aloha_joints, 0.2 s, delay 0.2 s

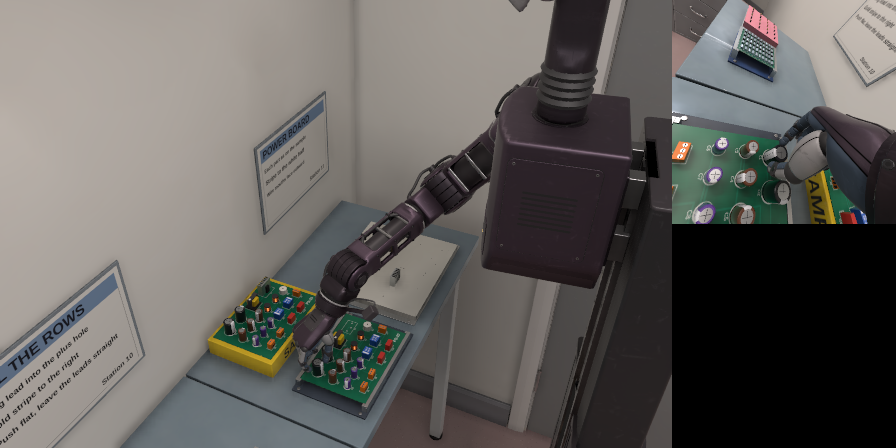R joints 31 27 -73 90 33 -43 12, 405 10 848, -4 -2 -100, 61 79 -4, 15, tips 12 20 104, 13 58 105, 6 37 54, -8 34 48, -18 34 44. Torso joints 838. Base. Camera 63 790 1792, 28 -76 -59, -94 -33 -3
[0.547, 0.478, -1.276, 1.579, 0.577, -0.754, 0.214, 0.19, 0.012, 0.020, 0.104, 0.013, 0.058, 0.105, 0.006, 0.037, 0.054, -0.008, 0.034, 0.048, -0.018, 0.034, 0.044, 0.838, 0.000, 0.000, 0.000]

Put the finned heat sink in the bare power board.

[0.552, 0.493, -1.269, 1.620, 0.577, -0.781, 0.225, 0.21, 0.013, 0.020, 0.104, 0.013, 0.060, 0.105, 0.005, 0.037, 0.061, -0.008, 0.033, 0.054, -0.018, 0.033, 0.047, 0.838, 0.000, 0.000, 0.000]
